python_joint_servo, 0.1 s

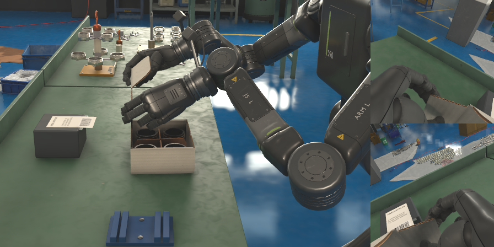R joints 40 38 -39 119 12 -76 113, 559 -160 165, 56 55 -62, 70 -72 0, 24, tips 14 27 124, 24 66 126, 6 66 125, -10 40 66, -21 39 59. L joints 48 29 -51 116 5 -85 121, 556 82 166, 57 -54 -62, -69 -72 0, 24, tips 15 -28 124, 24 -67 125, 6 -67 126, -10 -40 66, -21 -39 60. Torso joints 292. Base. Camera 552 1104 548, -10 -92 -37, -100 9 3
right.servo_j([0.695, 0.660, -0.683, 2.075, 0.201, -1.334, 1.975])
right.gripper.move(0.024)
right.move_thumb(0.014, 0.027, 0.124)
right.move_index(0.024, 0.066, 0.126)
right.move_middle(0.006, 0.066, 0.125)
right.move_ring(-0.010, 0.040, 0.066)
right.move_little(-0.021, 0.039, 0.059)
left.servo_j([0.833, 0.499, -0.896, 2.030, 0.085, -1.480, 2.109])
left.gripper.move(0.024)
left.move_thumb(0.015, -0.028, 0.124)
left.move_index(0.024, -0.067, 0.125)
left.move_middle(0.006, -0.067, 0.126)
left.move_ring(-0.010, -0.040, 0.066)
left.move_little(-0.021, -0.039, 0.060)
torso.move(0.292)
base.move(0.000, 0.000, 0.000)

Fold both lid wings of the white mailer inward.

right.gripper.move(0.014)
right.move_thumb(0.015, 0.032, 0.124)
right.move_index(0.024, 0.060, 0.126)
right.move_middle(0.006, 0.061, 0.125)
left.gripper.move(0.016)
left.move_thumb(0.015, -0.032, 0.124)
left.move_index(0.024, -0.062, 0.125)
left.move_middle(0.006, -0.063, 0.125)
left.move_ring(-0.010, -0.041, 0.066)
left.move_little(-0.021, -0.039, 0.059)
